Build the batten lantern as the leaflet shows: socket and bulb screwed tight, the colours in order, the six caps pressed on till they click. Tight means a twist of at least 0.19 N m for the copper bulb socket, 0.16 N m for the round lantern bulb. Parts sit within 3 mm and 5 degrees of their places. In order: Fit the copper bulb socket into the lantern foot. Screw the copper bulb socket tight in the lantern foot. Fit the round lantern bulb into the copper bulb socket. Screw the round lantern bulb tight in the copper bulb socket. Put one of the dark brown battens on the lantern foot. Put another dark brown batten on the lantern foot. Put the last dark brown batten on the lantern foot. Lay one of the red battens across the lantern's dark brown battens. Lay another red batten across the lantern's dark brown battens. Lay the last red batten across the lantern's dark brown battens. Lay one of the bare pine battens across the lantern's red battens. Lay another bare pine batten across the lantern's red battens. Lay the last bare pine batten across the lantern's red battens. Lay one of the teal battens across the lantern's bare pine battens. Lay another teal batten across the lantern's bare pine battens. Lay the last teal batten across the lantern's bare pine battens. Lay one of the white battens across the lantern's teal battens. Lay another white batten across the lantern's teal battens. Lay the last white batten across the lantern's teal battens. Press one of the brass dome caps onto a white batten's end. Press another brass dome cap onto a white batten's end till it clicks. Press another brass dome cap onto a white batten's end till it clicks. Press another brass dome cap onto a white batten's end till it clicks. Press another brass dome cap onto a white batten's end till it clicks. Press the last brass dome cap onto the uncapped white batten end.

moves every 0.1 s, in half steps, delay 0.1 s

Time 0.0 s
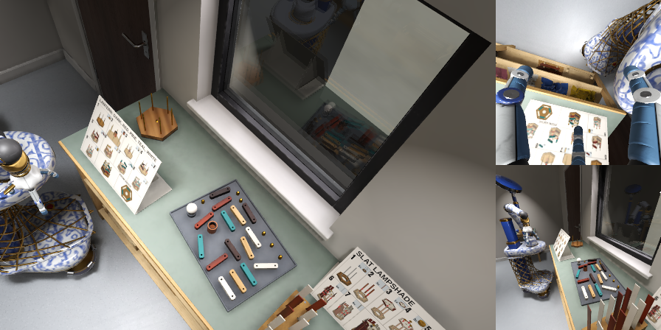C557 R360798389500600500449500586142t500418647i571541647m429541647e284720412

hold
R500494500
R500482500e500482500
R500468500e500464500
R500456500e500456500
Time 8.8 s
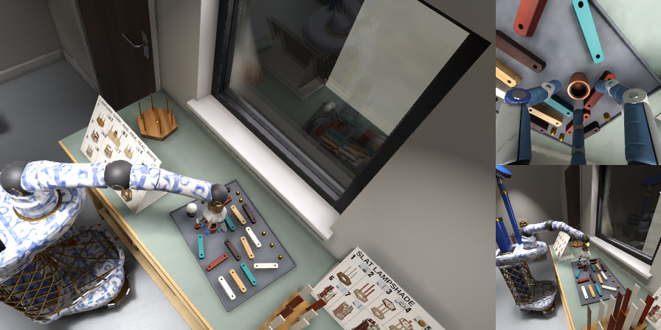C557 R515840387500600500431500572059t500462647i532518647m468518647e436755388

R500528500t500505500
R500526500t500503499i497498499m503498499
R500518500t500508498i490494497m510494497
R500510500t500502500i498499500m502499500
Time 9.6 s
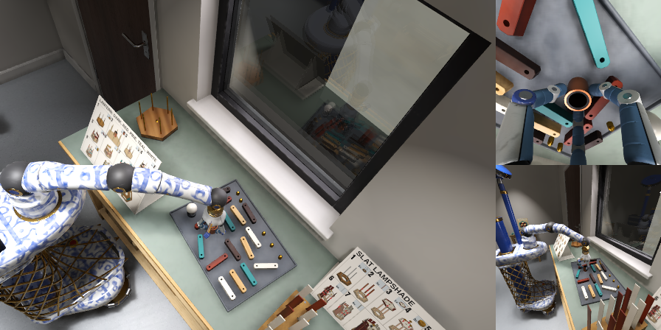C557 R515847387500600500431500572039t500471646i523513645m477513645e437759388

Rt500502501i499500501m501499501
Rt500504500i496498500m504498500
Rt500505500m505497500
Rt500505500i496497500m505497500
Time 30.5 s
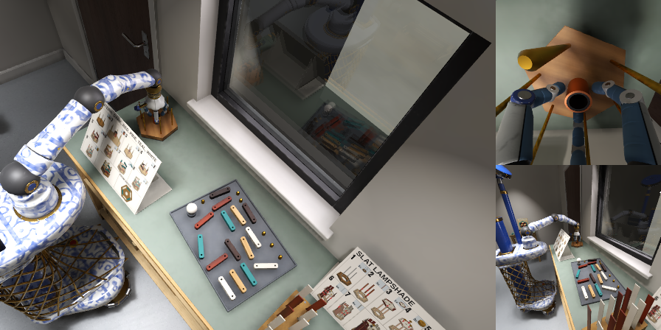C557 R442841520500600500471500596048t500469647i528516647m472516647e399749457

R500498500501388498500
R500500500501388498500
R500500500500388500500
R501500498500388500500
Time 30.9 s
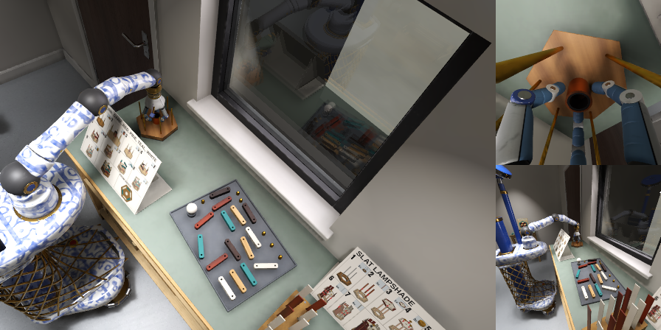C557 R442841520500600500408500540048t500469647i528516647m472516647e402749455

R500500500500400500500
R500500500500424500500
R500500500501452498500
R501498498501480498500
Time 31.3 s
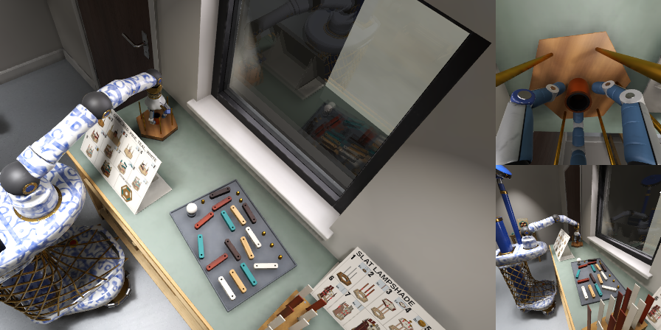C557 R442841520500600500405500468048t500469647i528516647m472516647e405751453

hold
R500500500
hold
Rt500505500i495497500m504498500
hold
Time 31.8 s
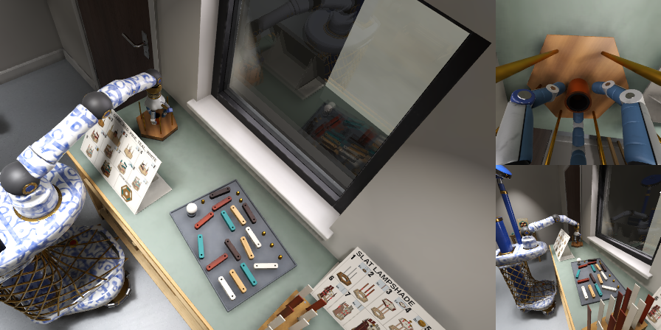C557 R442841520500600500409500460048t500469647i528516647m472516647e406750453

Rt500505500m504498500
Rt500504500i496497500m504498500
Rt500502499i497498499m503498499
Rt500507497i491495496m509495496
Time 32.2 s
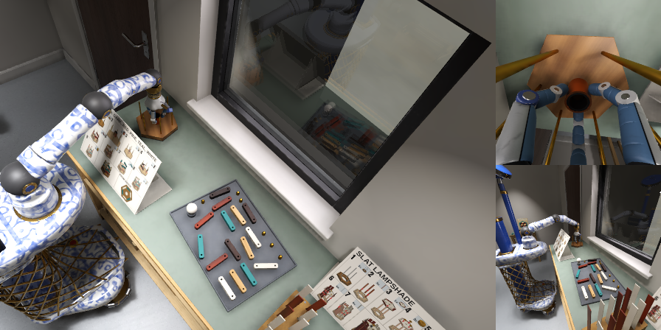C557 R442841520500600500408500460037t500474647i522513647m477514647e406750453

Rt500510496i487493494m513492494
Rt500510496
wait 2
R500498500500512500500
R500498500499536502500
R500498500499564502500
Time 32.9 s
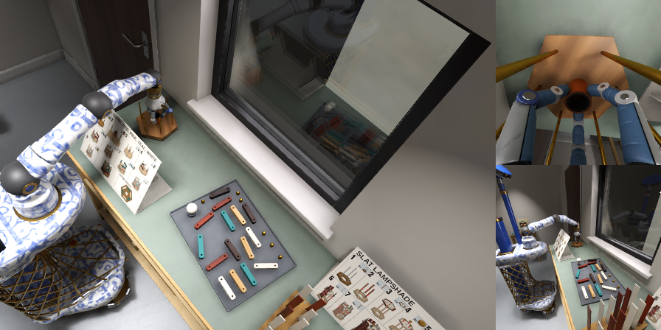C557 R442841520500600500407500463034t500475646i521512646m478513646e405750453

R500498500500592500500
R500498500500608500500t500510496i486492494m514491494
R500498500500612500500t500512495i484491492m516490492
R500498500500612500500t500514494i482490491m517489491
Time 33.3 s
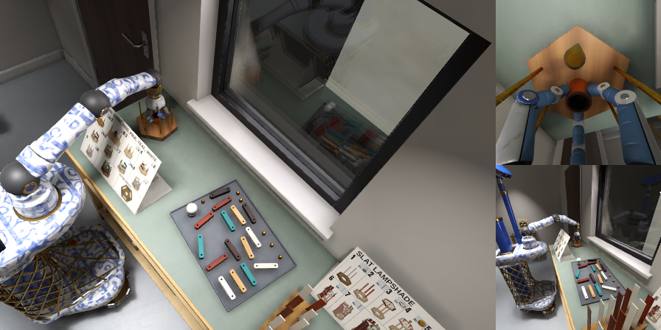C557 R442841520500600500404500526034t500476646i521512646m478513646e403750455

R500498500500612500500t500514495i482491491
R500498500500614500500m516488492
R500498500500614500500
R500498500500612500500
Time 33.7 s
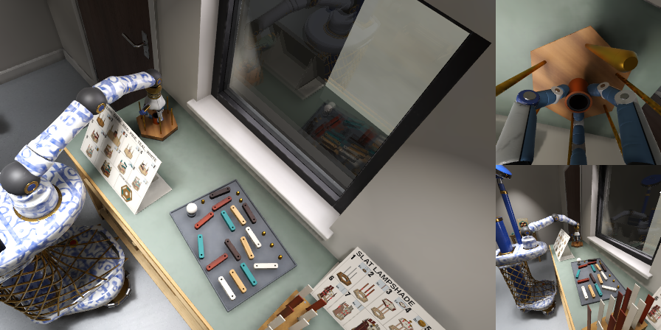C557 R442841520500600500458500591033t500476646i521512646m479513646e400749457

R500498500499612502500
R500498500502612501500
R500498500500612500500
R500498500500612500500
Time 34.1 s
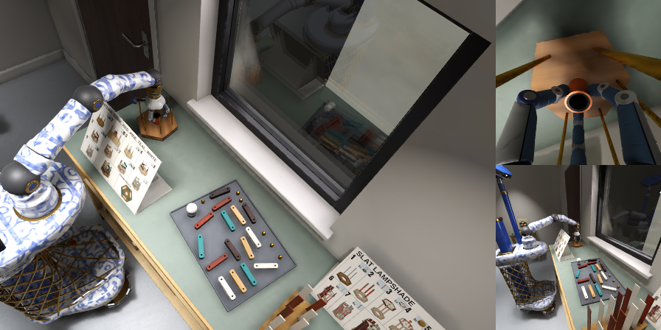C557 R442842520500600500541500591033t500476646i521512646m478513646e397749459

R500500500500612500500
R500498500500612500500
R500498500500614500500e480506513
R500500500500614500500
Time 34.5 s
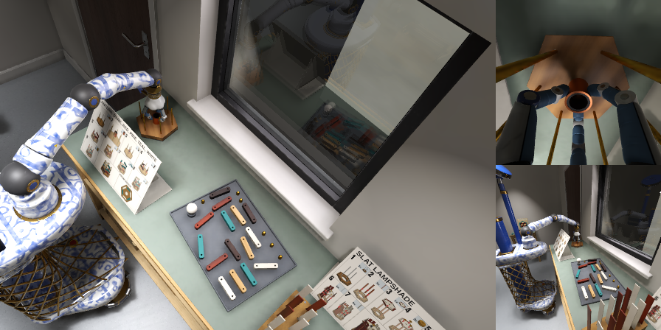C557 R442842520500600499596500528033t500476646i521512646m478513646e394750461

R498500499500612500500
R498500499500612500500t500512495i483491492m516489492
R498500499500612500500
R498500499500612500500
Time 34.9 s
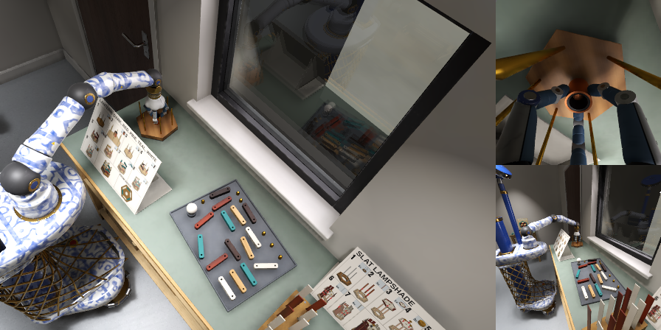C557 R442842520500600500584500445033t500476646i521512646m478513646e390752464

R498500499500612500500
R498500499500600500500
R498500499500578500500
R496500499500548500500
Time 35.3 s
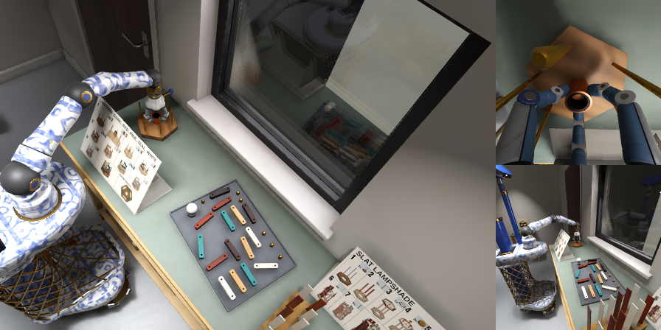C557 R442842520500600500516500401033t500476646i521512646m478513646e388753465

R496500499500520500500
hold
hold
Rt500510496i487494495m511491495
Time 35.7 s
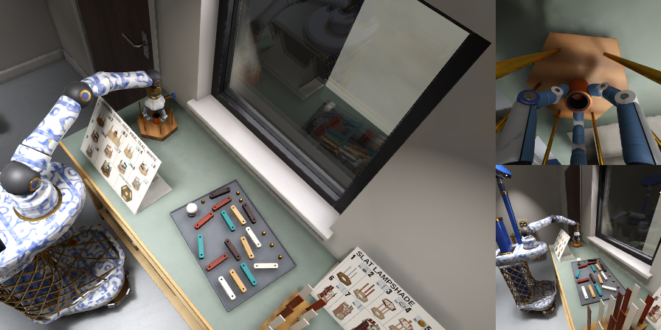C557 R442842520500600500494500400034t500476646i522512646m478513646e387753466

Rt500503499i495498499m504497499
Rt500499500i501500500m499500500
R498500501t500499500i501500500m499501500
Rt500498500i501501500m498501500
Rt500498500i501501500m498501500
Rt500495500i503502499m496502500
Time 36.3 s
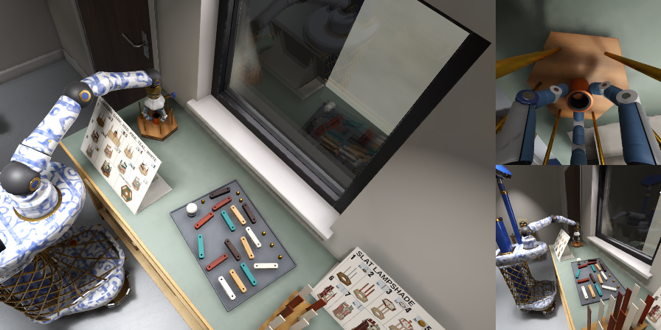C557 R442841520500600500494500400038t500473646i525513647m477514646e387753466

Ri503503499
Rm497501500
Rt500498500i501501500
R501498498500496500500
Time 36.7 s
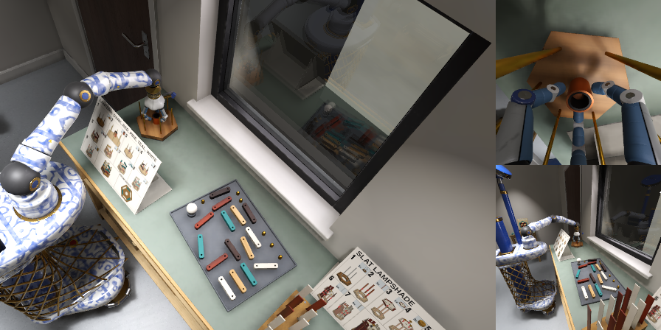C557 R442842520500600500494500400047t500469646i527516646m473516646e387753466

R501498498500476500500
R500500500500450500500
R500500500500422500500
R500498500500400500500
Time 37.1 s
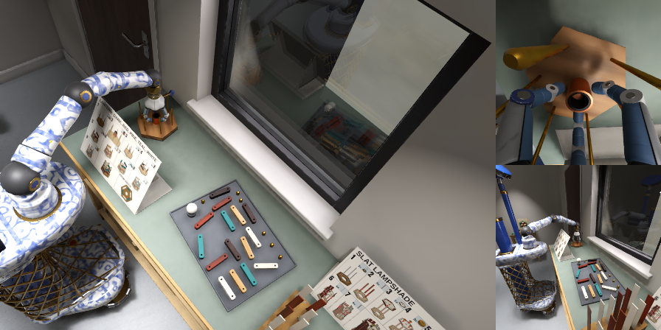C557 R442842520500600500522500402047t500468646i528516646m473516646e387753465

R500498500500390500500
R501498498500388500500
R500500500500386500500e508496492
R502500501501386498500
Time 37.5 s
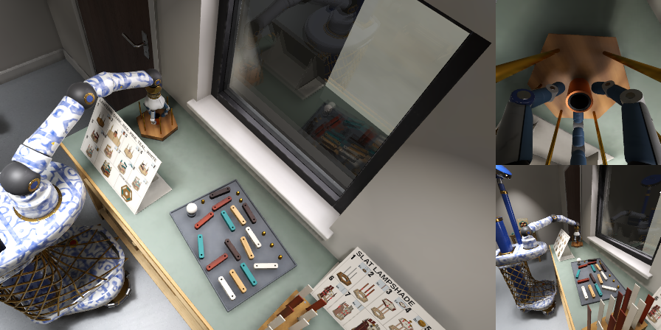C557 R442841520500600500587500451048t500468646i528516646m473516646e390751463

R500500500500388500500
R501498498500388500500
R501498498500388500500
R500500500500388500500
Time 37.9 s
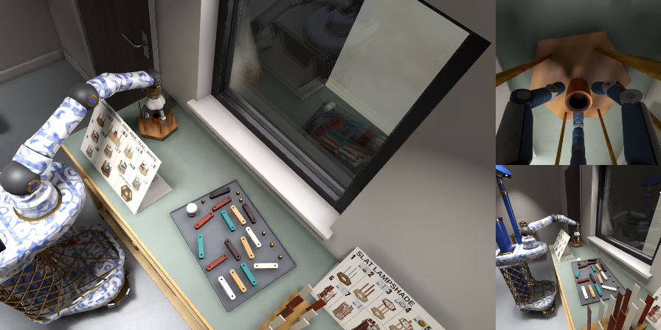C557 R442841520500600500594500535048t500468646i528516646m473516646e393750462

R500500500500388500500
R500500500500388500500
R500500500500388500500
R501500498500388500500
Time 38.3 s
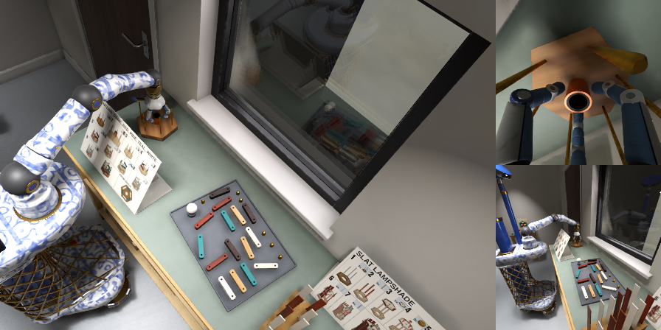C557 R442842520500600500534500594048t500468646i528516646m473516646e396749459

R501498498500388500500
R501498498500388500500
R500500500500388500500
R500500500500388500500
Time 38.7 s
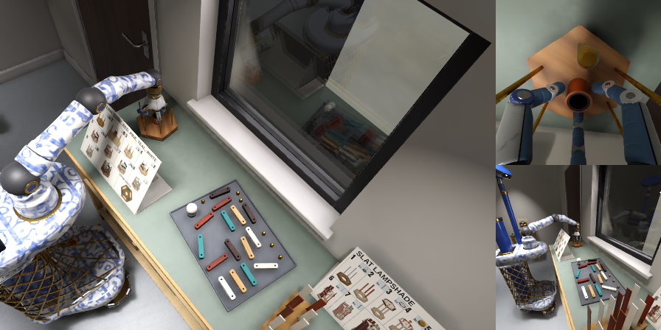C557 R442842520500600500451500587048t500468646i528516646m473516646e400749457

R500500500501388498500
R500500500501386498500
R501498498500386500500
R500500500500392500500
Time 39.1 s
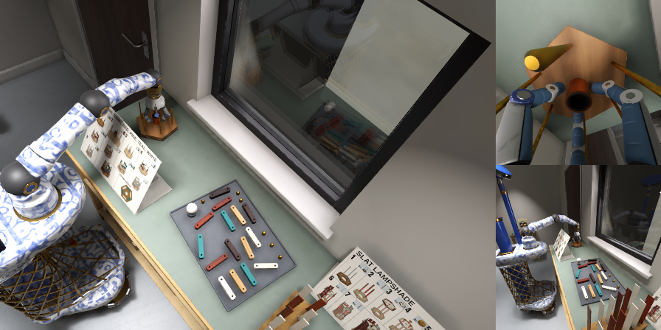C557 R442842520500600500402500519048t500468646i528516646m473516646e403750454

R502500501500412500500
R500500500500436500500
R501500498500466500500
hold
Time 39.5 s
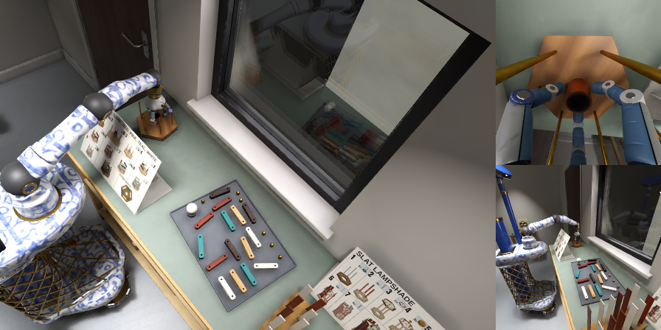C557 R442842520500600500408500460048t500468646i528516646m473516646e406751453

hold
Rt500502500i499499500m502499500
R500498500t500504500i497498500m504498500
Rt500504500
Rt500504500i497498500m504498500
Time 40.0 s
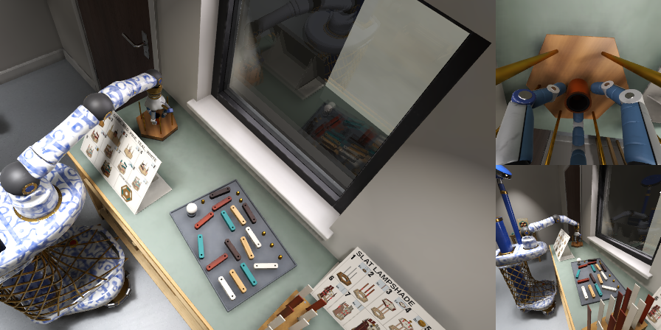C557 R442842520500600500409500459043t500471646i526515646m475514646e406751453

Rt500504500i497498500m504498500
Rt500504500i497498500m499500500
Rt500501500i497499501m499500500
Rt500503499i497499499m505497498
Rt500507497i491495496m513493495
Rt500510496i488493494m516491493
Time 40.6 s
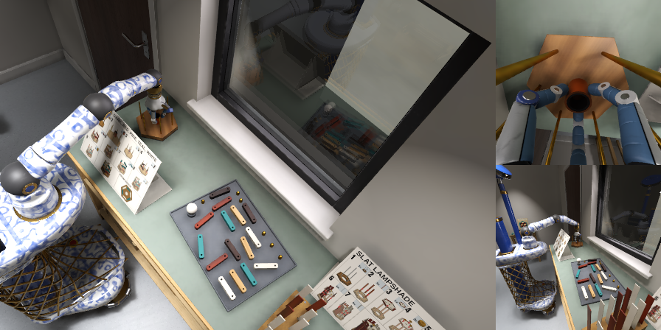C557 R442842520500600500409500459036t500474646i522513646m476514646e406751453

Rt500510496i489494495m514492494
hold
R500498500500504500500
R500498500500524500500
R500498500500550500500e488494505
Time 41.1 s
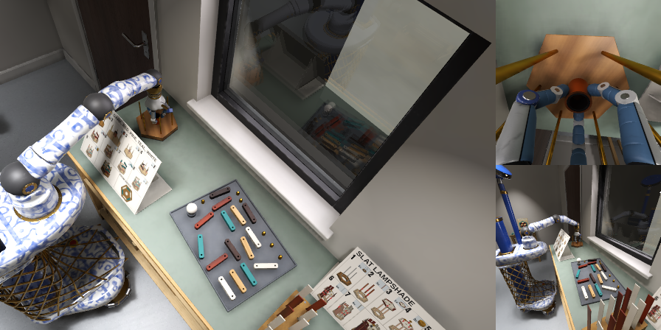C557 R442842520500600500407500462034t500475646i522512646m478513646e406751453

R500498500500578500500
R500498500500602500500t500510496i487494495m514491494
R500498500500612500500t500512496i485494494m515489493
R500500500500612500500t500513495i483493492m517488492
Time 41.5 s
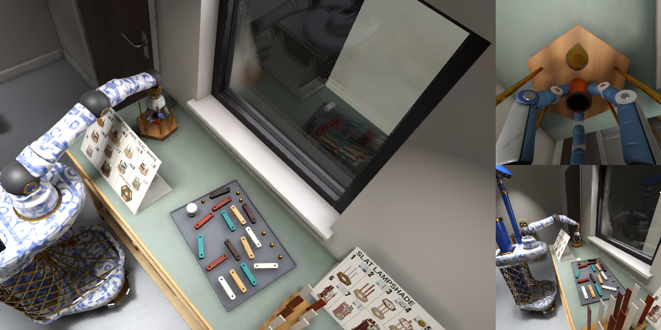C557 R442842520500600500403500526034t500475646i522512646m478514646e404750454

R500500500500612500500t500513494i482492491m518488491
R500498500500614500500
R500498500500614500500
R500498500500612500500
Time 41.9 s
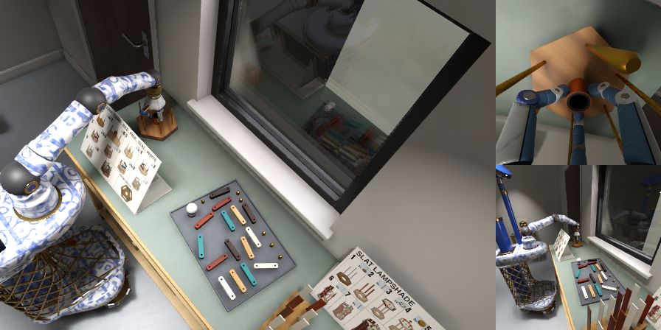C557 R442842520500600500457500590033t500476646i522512646m479513646e400749457

R500498500499612502500
R500498500499612502500
R500500500500612500500
R500500500500614500500
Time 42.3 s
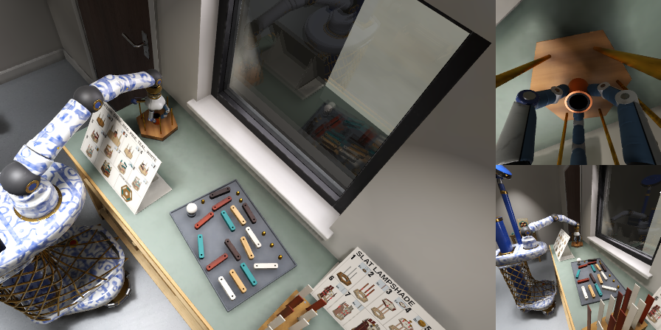C557 R442842520500600500541500591033t500476646i522512645m479513646e397750459

R500498500500614500500
R500498500500612500500e480504513
R500500500502612501500
R500500500502612501500
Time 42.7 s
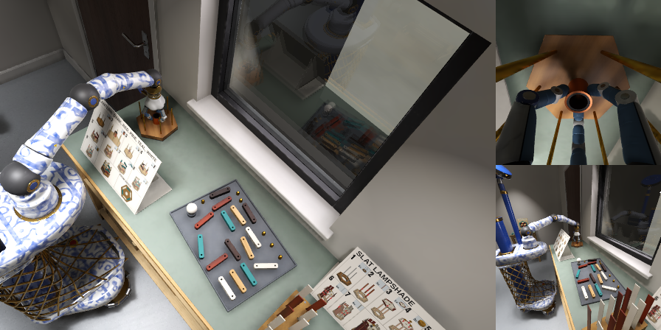C557 R442842520500600500596500528033t500476646i521512645m478513646e393750461

R500498500500614500500
R500500500499614502500
R498500499499612502500
R498500499500612500500
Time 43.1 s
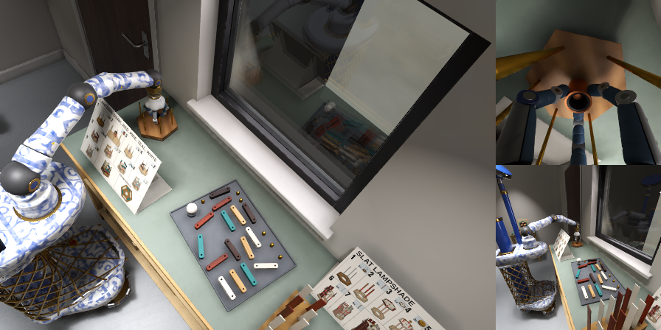C557 R442842520500600500583500445033t500476646i521512645m479513646e390752463

R498500499500612500500t500513495m517487491
R498500499500610500500
R498500499500590500500
R498500499500564500500
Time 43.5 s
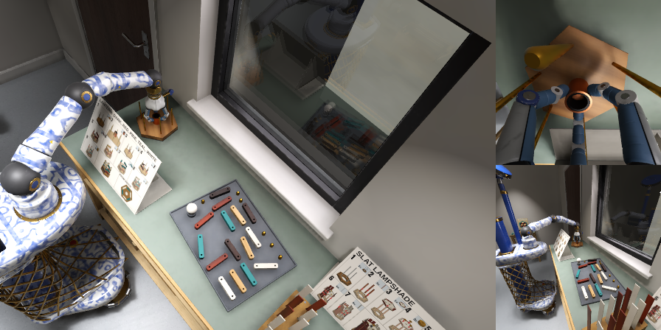C557 R442842520500600500515500401033t500475646i521512645m478513646e388753465

R498500499500534500500
hold
hold
Rt500510496i486494494m513491494
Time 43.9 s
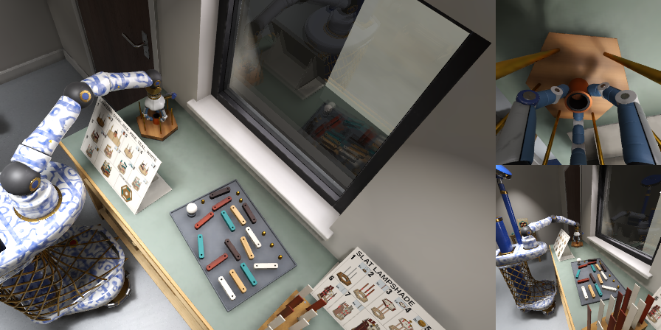C557 R442842520500600500493500400035t500475646i522512646m478513646e387753466

Rt500504499i495498499m505497499
Rt500499500i501500500m499500500
Rt500499500i501501500m499500500
Rt500498500i501501500m498501500
Rt500498500i501501500m498501500
Rt500497500i502501500m497502500
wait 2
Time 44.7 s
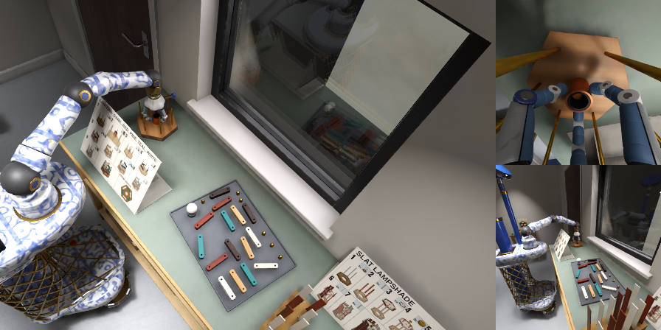C557 R442842520500600500494500400042t500471646i525514646m475515646e387753466

Rt500499500i501501500m498501500
R500498500500496500500t500498500
R500498500500476500500i501502500
R500500500500450500500
R500500500500422500500i501501500
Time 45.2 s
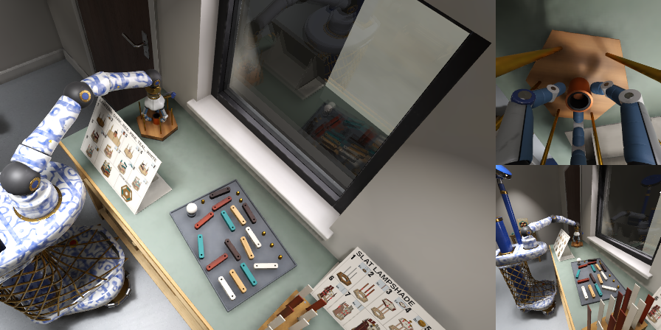C557 R442842520500600500502500400046t500469646i526515646m473516646e387753465

R500498500500398500500
R500498500500388500500e508494492
R502498499500388500500
R502498501501388498500t500499500
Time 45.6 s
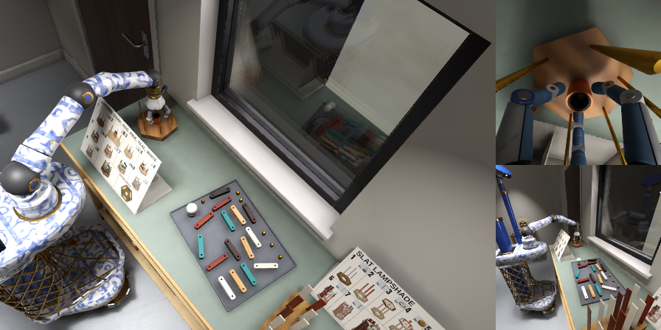C557 R442842520500600500567500426047t500469646i527516646m473516646e389752464

R500498500501388498500
R501500498500388500500
R500500500500386500500
R501498498500386500500
